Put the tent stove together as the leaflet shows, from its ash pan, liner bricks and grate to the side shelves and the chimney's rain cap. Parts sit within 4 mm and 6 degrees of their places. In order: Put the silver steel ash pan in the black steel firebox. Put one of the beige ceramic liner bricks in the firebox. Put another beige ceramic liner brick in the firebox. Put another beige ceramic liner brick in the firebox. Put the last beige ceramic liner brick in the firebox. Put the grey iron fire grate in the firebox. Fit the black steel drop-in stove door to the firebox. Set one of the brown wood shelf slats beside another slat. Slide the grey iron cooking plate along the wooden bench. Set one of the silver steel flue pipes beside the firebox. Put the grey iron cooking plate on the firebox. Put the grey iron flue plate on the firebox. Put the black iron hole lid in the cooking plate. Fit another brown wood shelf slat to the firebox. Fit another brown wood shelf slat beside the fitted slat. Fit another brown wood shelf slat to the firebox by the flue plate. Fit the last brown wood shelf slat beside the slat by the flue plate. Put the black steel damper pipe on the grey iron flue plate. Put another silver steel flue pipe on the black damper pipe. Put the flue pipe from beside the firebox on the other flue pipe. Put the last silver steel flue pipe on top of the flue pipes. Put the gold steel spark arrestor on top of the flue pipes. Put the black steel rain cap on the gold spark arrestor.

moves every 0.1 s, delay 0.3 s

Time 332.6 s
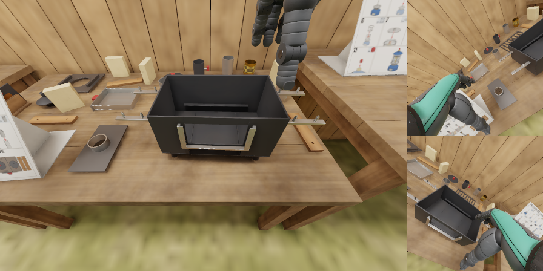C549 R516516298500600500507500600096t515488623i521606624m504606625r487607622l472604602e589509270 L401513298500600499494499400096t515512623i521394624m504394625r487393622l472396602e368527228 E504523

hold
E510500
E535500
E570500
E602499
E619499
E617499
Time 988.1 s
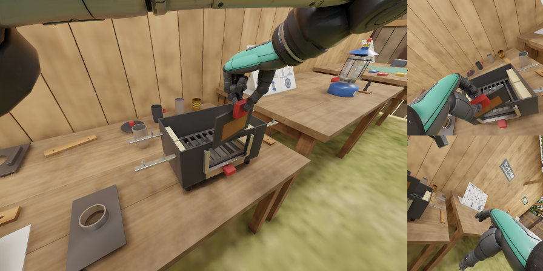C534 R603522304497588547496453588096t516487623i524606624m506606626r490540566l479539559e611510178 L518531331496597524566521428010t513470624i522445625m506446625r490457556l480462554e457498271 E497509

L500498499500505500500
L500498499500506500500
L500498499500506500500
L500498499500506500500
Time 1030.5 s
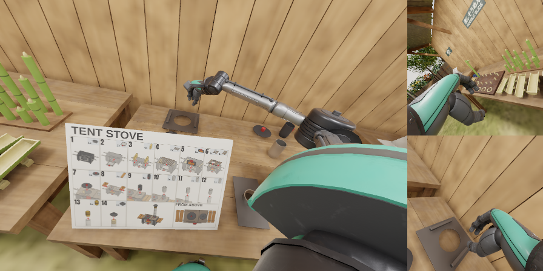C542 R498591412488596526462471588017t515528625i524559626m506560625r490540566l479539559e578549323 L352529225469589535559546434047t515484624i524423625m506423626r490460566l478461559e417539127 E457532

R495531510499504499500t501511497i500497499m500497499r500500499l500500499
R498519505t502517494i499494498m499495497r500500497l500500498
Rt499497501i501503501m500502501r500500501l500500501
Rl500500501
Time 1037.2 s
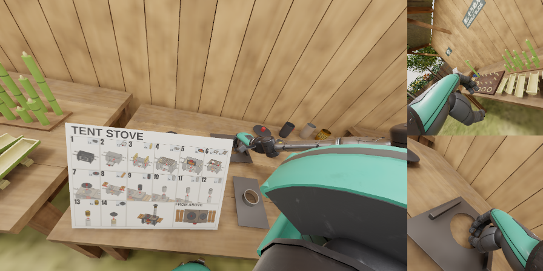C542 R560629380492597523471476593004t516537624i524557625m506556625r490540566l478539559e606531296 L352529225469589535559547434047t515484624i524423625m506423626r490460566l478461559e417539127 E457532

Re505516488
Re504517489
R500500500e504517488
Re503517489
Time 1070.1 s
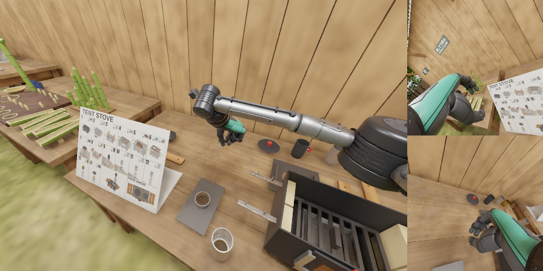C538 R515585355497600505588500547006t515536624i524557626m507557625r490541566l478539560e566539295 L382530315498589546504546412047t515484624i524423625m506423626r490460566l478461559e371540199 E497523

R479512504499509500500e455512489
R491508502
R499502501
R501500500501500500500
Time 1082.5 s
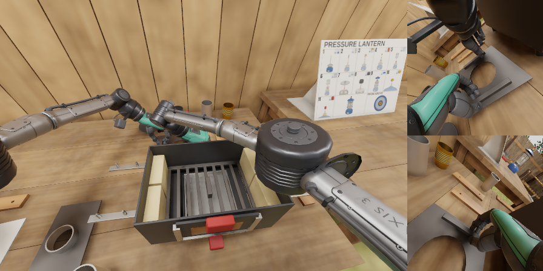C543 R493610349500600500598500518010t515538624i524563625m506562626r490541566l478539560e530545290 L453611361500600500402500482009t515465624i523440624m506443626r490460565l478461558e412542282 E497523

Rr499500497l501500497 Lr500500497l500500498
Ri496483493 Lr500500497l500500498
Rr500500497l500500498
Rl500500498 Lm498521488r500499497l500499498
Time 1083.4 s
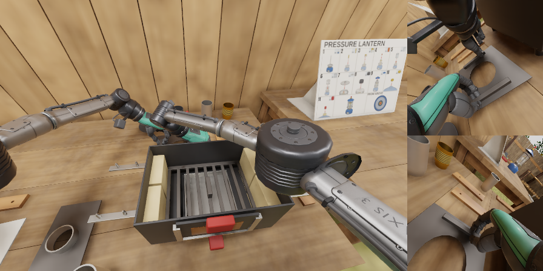C543 R493610349500600500598500518006t515540623i523561625m506561625r490541558l479539553e530545289 L453611361500600500402500483006t515464624i522443623m505443625r490459557l478459552e412542282 E497523

R500496500r499501499l500501499 L502497500r499499499
R500491500 L502493500
R500484499 L502485500
R500477499 L501477500
R501472502500498500500 L501473499501498500500
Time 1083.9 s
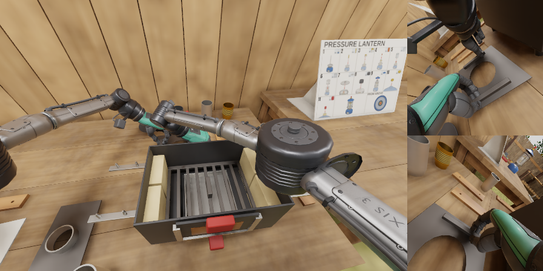C543 R494610349501600500598500518006t515540623i523561625m506561625r490542557l478540551e531545289 L453611361500600500402500483006t515464624i522442623m505443625r490458556l478458551e412542282 E497523

R501472505500495500500 L501472499501495500500
R502469509500493500500 L501468499500493499500e487481494
R503465511500492500500 L501463499500491499500e487478494
R503457514500491500500 L501458499500490500500e487476491
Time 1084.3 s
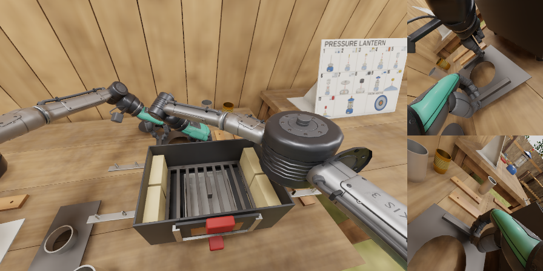C543 R494602349500600500598500519006t515540623i523561625m506561625r490542556l478541551e532542290 L453604361500600500402500482006t515464624i522442623m505443626r490458556l478458551e410539281 E497523

R502453515501489500500 L501453498500489500500e488475491
R502451515501489500500 L502452497500488499500e489475491
R503452514500488500500 L503452497500488499500e490476490
R505452513500488500500 L506452495500488499500e491474488
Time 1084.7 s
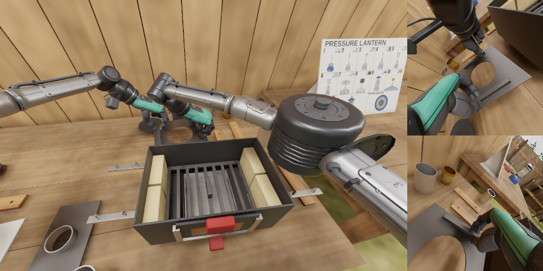C543 R495589354501600500596499529006t515540623i522561625m506561625r490542556l478541551e535535291 L453591361500600500404500471006t515464624i522442623m505443626r490458556l478458551e404530278 E497523

R508454511501487500500 L509454491500487500500t505464482m499522487r500499500e492473488
R510456509501486500500 L513457488501486500500e491473485
R513461507501486500500 L517462485501486500500e493474487
R513468505500486500500 L518469484500485499500e496474486
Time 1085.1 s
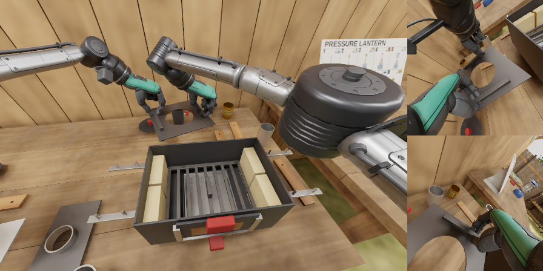C543 R497570360501600500589499545006t515540623i522561625m506561625r490542556l478541551e537525291 L454572360501600500410501455006t515464624i522442623m505443626r490458556l478458551e400520274 E497523

R513474505500486500500 L519474483500485499500e498476488
R513480504500485500500t505532483r500501499l500501500 L520480482500485499500e499478488
R513483503501485500500 L521482483501486500500
R512485502501486500500 L520485482501486500500
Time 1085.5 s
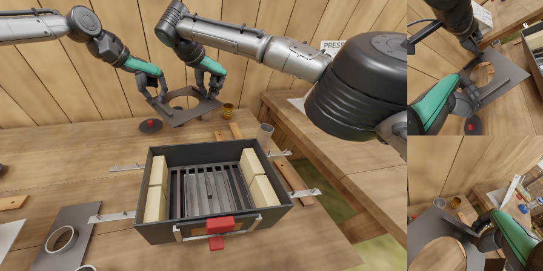C543 R502556365501600501579498562006t514540623i522561625m506561625r490542556l478541551e544518291 L460558355501600502421502438006t515464624i522442623m507443626r490457556l478458551e397510269 E497523

R511487501500486500500 L520487481500485500500
R509488501500486500500 L520489482500485500500e505486494
R509490501501486500500e522495496 L520491482501485500500e505491497
R508492500501486500500e521496496 L520493482501485500500e505493499
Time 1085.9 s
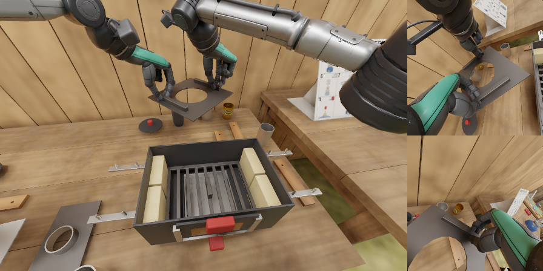C543 R507549366501600502564497577006t514540623i522560625m506561625r490543556l478542551e555514291 L468552348501600503435503424006t516463624i522442623m507443626r490457556l478458551e397501264 E497523

R508491500500486500500e520498496 L520492482501486499500e507492500
R507493499500487501500e518500496 L519494482500486499500t503465482m497523486e509493502
R505496498500488500500 L518497483500487500500e511492503
R504498498501489500500 L516499485500488500500e511494504
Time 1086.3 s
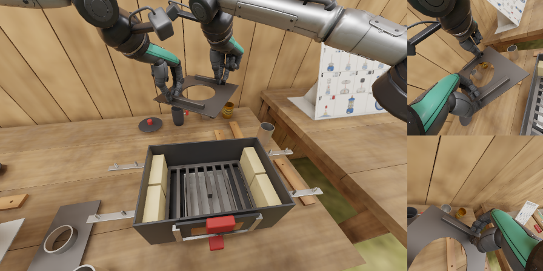C543 R510546367501600504547496588006t514540623i522560625m506561625r490543556l478542551e563513289 L476548341501600504453504412006t516463624i522442623m507443626r490457556l478458551e400496262 E497523

R503501498501490500500 L513501487500490500500e509499506
R502507498500492500500 L510507490500492500500
R501508500500494500500 L506509493500494500500
R500506499 L503507495
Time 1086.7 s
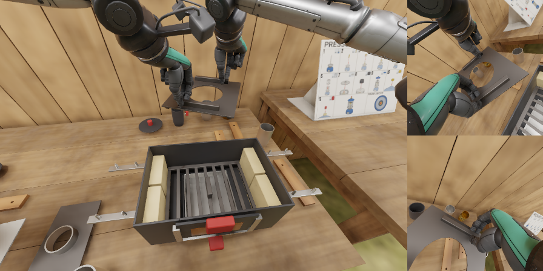C543 R512545367501600504530496595006t514539623i522560625m506561625r490543556l478542551e570513288 L483548335501600505470505405006t516463624i522441623m507443626r490457556l478458551e403493263 E497523

hold
R501497499 L500497498500499500500
hold
Lt502466482m497523485
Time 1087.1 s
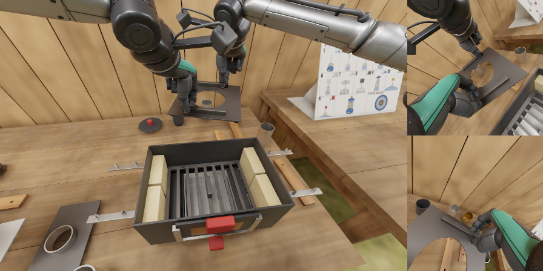C543 R512548366500600504521496598006t514539623i522560625m506561625r490543556l478542551e574515287 L486551332500600505478505403006t516463624i522441623m507443626r490457556l478458551e406493265 E497523

B499500500
B492502501
B480505502
B465509504
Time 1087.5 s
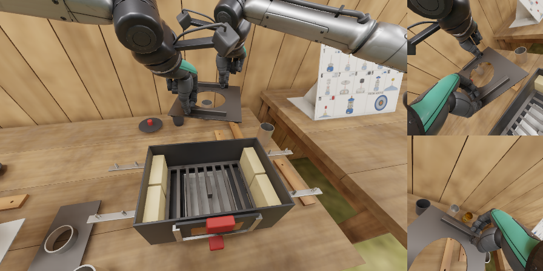C543 R512548367500600504521496598006t514539623i522560625m506561625r490543556l478542551e574516288 L487551332500600505479504402006t516463624i522441623m507443626r490457556l478458551e406493265 E497523

L498494493 B453512507
B444514508
B441515508
B441515508
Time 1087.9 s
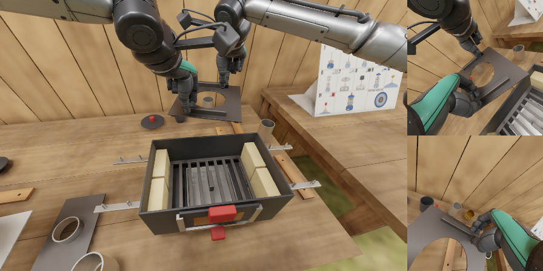C543 R513549366500600504521496598006t514539623i522560625m506561625r490543556l478542551e573515286 L487552332500600504479504402006t516463624i522441623m507443626r490457556l478458551e406493264 E497523

Lt501466483m497524485 B447513508
B456511506
B468508504
B483504502
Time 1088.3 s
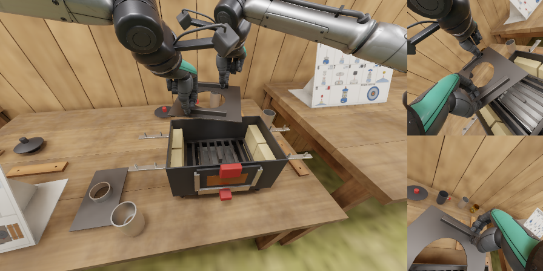C543 R513548367500600504521496598006t514539623i522560625m506560625r490543556l478542551e574516288 L487551332500600505479505402006t516463624i522441623m507443626r490457556l478458551e406493265 E497523

hold
hold
hold
hold
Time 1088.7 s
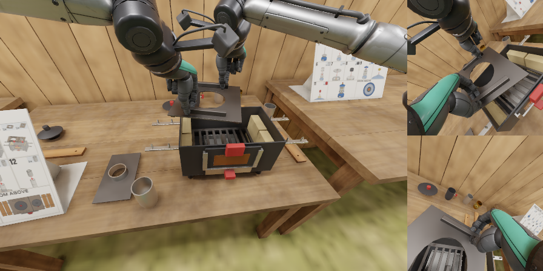C543 R513548367500600505521495598006t514539624i522560625m506560625r490543556l478542551e574516289 L487551333500600505479505402006t516463624i522441623m507443626r490457556l478458551e406494266 E497523

hold
hold
hold
hold
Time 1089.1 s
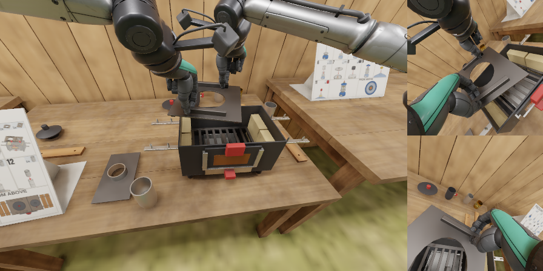C543 R513548367500600504521496598006t514539623i522560625m506560625r490543556l478542551e574515287 L487551332500600504479504402006t516463624i522441623m507443626r490457556l478458551e406493265 E497523

hold
hold
R499498498500498500500 L502499496500498500500
R499501498500495500500 L504502494500495500500t501467483i499510496m498525484
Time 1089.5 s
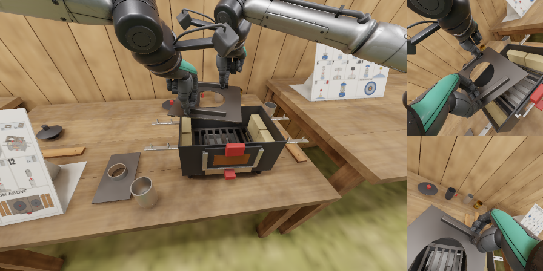C543 R513549367500600504521496598006t514539623i522560625m506560625r490543556l478542551e574515287 L487551332500600504479504402006t516463624i522441623m507443626r490457556l478458551e406493265 E497523

R499504498500493500500 L507504491500493500500
R498505497501492500500 L509505490500491500500
R497506497501490500500 L510507488501490500500
R497506496501489501500 L509508487501489501500
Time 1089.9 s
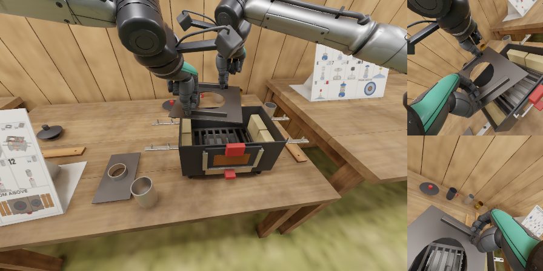C543 R512549366500600504518496598006t514539623i522560625m506560625r490543556l478542551e574516288 L487552332500600504482504402006t515463624i523441623m506443626r490457556l478458551e407493265 E497523

R497507496500490501500 L509509488500489501500
R497507496500491500500 L508509489500490500500
R497508497500493500500 L506509491500492500500
R497507498500494500500 L504508493500494500500
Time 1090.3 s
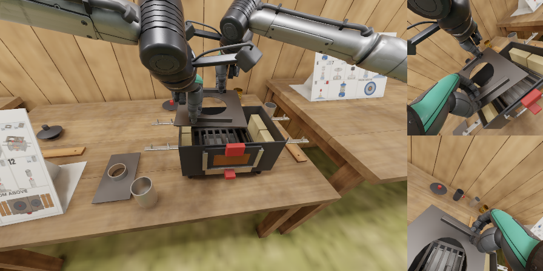C543 R511553366499600505505495600006t514539624i522560625m506560625r490543556l478542551e578519287 L491556328500600505495505400006t515463624i523441623m505443626r490457556l478458551e412491267 E497523

R498504499 L502504495
L501500497
R500497499501500500500
Rt506533482i499485493
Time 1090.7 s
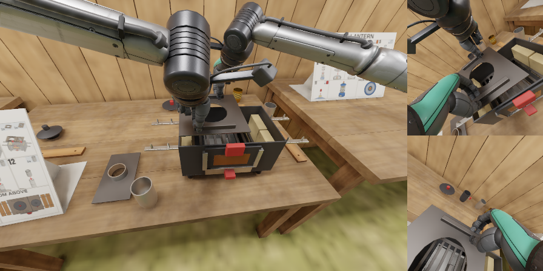C543 R510557364499600505493495600006t514539624i522560625m506560625r490543556l478542551e580521287 L494560325499600506506506400006t515463624i523441623m505443626r490457556l478458551e418490269 E497523

hold
L500498498
R501499499500501500500i497486494m499481489 L499500498e501497498
R502500498500502500500 L499502497500501500500
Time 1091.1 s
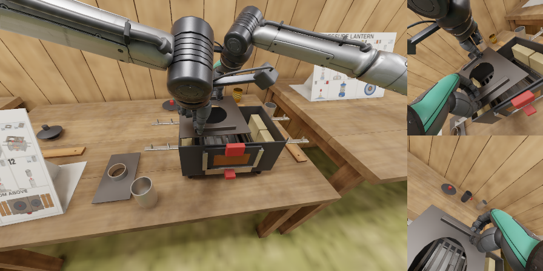C543 R509558364499600505492495600006t514539624i523559625m506560625r490543556l478542551e580522287 L494561324499600506507506400006t515463624i523441623m505443626r490457556l478458551e418490269 E497523

R502502497501502500500 L499503497
R502502497501502500500m497480489 L499504497500502500500
R501503497501502500500 L498504497500502500500
R501502497 L498504497501502500500t501467484m499525483
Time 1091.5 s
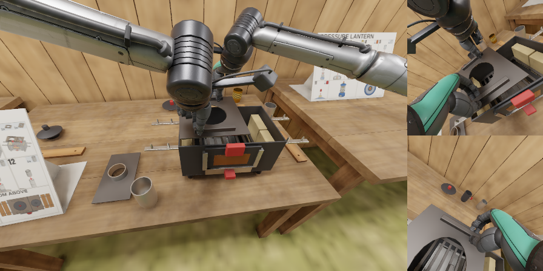C543 R510558364499600505493495600006t516539624i524559624m508560625r490543556l478542551e580522286 L494562324499600506507506400006t515463624i523441623m505443625r490457556l478458551e418489269 E497523

R501502497501502499500t506533482m499481490 L499504497
R501501498500502499500 L499503497500501500500
R501501498500502500500 L499502497
R501500498 L499501496
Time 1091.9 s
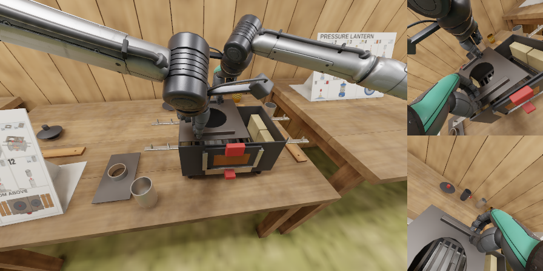C543 R510561363499600506495494600006t515539624i524559624m506560625r490543556l478542551e582523286 L494564324499600506504506400006t515463624i523441623m506443625r490457556l478458551e417490269 E497523

R501499496 L500500495
R500498496e501496499 L500499494
R500500497499500500500 L499499496499500500500
R499502500498500500500 L499499498497501499500
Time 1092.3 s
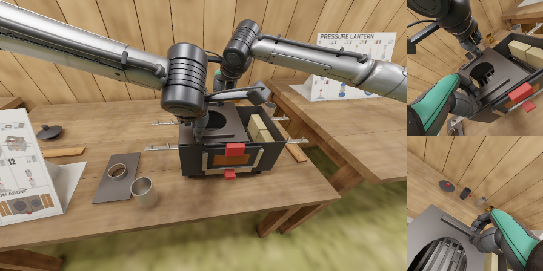C543 R510562363499600506497494600006t515539624i524559624m505560625r490543556l478542551e582524286 L493566323499600506503506400006t515463624i523441623m506443625r490457556l478458551e417491269 E497523

R499503501497501500500 L499500499
R499502501497501499500 L498500500497500500500
R498500500 L498500499
R498500500 L498500499
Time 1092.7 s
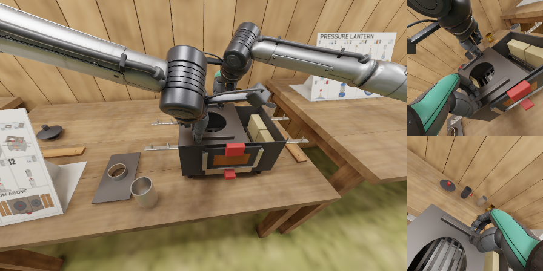C543 R510564362499600504496496600006t515539624i524559624m505560625r490543556l478542551e582523286 L493567322500600505503505400006t515463624i523441623m506443625r490457556l478458551e416491269 E497523

hold
hold
L500498499
hold
